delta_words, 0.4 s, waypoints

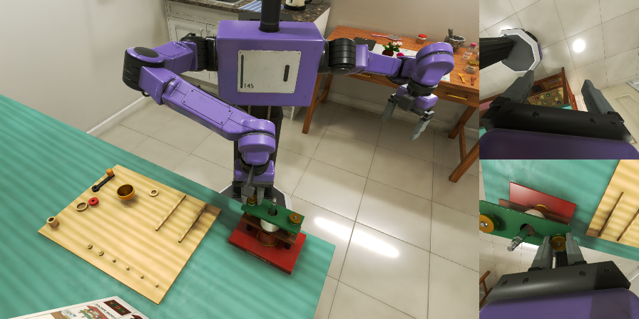R 44 580 457, 0 100 0, -100 0 2, 28. L 510 502 686, 0 100 0, 50 0 -87, 94. Base. Camera 1553, 1 69 72, 100 -2 0

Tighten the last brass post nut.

R right 2 cw 68 close 28 L near 1 tipaway 0 B499500500
